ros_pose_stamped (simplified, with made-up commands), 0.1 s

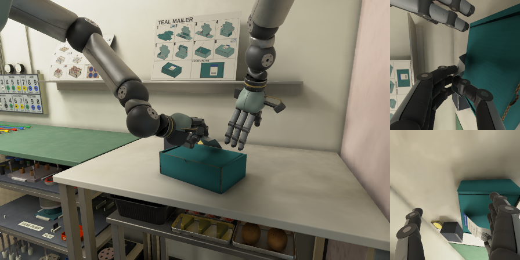R 667 -203 157, 28 23 -93, -96 10 -26, 126, tips 0 -75 145, 23 74 147, 0 74 147, -23 74 147. L 589 -76 147, 95 -4 -31, -31 2 -95, 0, tips 0 5 144, 23 -4 145, 0 -9 147, -23 -2 145. Base. Camera 0 -472 315, 80 56 -21, 57 -82 0
right_pose: {position: {x: 0.6672, y: -0.2033, z: 0.1572}, orientation: {x: -0.669, y: 0.720, z: -0.013, w: 0.183}}
right_gripper: {position: 0.1261}
right_thumb: {thumb_x: 0.0000, thumb_y: -0.0752, thumb_z: 0.1450}
right_index: {index_x: 0.0230, index_y: 0.0741, index_z: 0.1466}
right_middle: {middle_x: 0.0000, middle_y: 0.0742, middle_z: 0.1468}
right_ring: {ring_x: -0.0230, ring_y: 0.0739, ring_z: 0.1467}
left_pose: {position: {x: 0.5887, y: -0.0757, z: 0.1470}, orientation: {x: -0.558, y: 0.586, z: -0.423, w: 0.408}}
left_gripper: {position: 0.0000}
left_thumb: {thumb_x: 0.0000, thumb_y: 0.0045, thumb_z: 0.1441}
left_index: {index_x: 0.0230, index_y: -0.0043, index_z: 0.1446}
left_middle: {middle_x: 0.0000, middle_y: -0.0093, middle_z: 0.1465}
left_ring: {ring_x: -0.0230, ring_y: -0.0022, ring_z: 0.1452}
base: {forward: 0.0000, left: 0.0000, turn_left: 0.000}

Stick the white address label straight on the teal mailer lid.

right_pose: {position: {x: 0.6737, y: -0.1993, z: 0.1580}, orientation: {x: -0.668, y: 0.722, z: -0.025, w: 0.181}}
right_gripper: {position: 0.1259}
right_thumb: {thumb_x: 0.0000, thumb_y: -0.0754, thumb_z: 0.1451}
right_index: {index_x: 0.0230, index_y: 0.0738, index_z: 0.1467}
right_middle: {middle_x: 0.0000, middle_y: 0.0736, middle_z: 0.1470}
right_ring: {ring_x: -0.0230, ring_y: 0.0729, ring_z: 0.1468}
left_pose: {position: {x: 0.5809, y: -0.0742, z: 0.1292}, orientation: {x: -0.576, y: 0.603, z: -0.398, w: 0.381}}
left_gripper: {position: 0.0001}
left_thumb: {thumb_x: 0.0000, thumb_y: 0.0006, thumb_z: 0.1425}
left_index: {index_x: 0.0230, index_y: -0.0045, index_z: 0.1443}
left_middle: {middle_x: 0.0000, middle_y: -0.0004, middle_z: 0.1426}
left_ring: {ring_x: -0.0230, ring_y: -0.0020, ring_z: 0.1451}
